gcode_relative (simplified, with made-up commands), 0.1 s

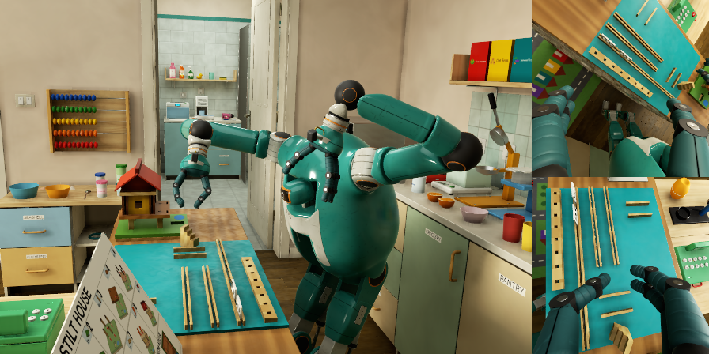R 525 -33 199, 36 41 -84, 87 -47 14, 27, tips 0 -23 146, 12 22 147, -12 22 147. L 366 318 316, 30 -23 -92, 16 -94 29, 126, tips 0 75 145, 12 -73 147, -12 -73 147. Base. Camera 1092 1226 578, -54 -81 -21, -84 55 3

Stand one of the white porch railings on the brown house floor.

T1 G91 G1 X-1.4 Y21.4 Z-8.4 A0.8 B-0.8 C0.0 S26.9
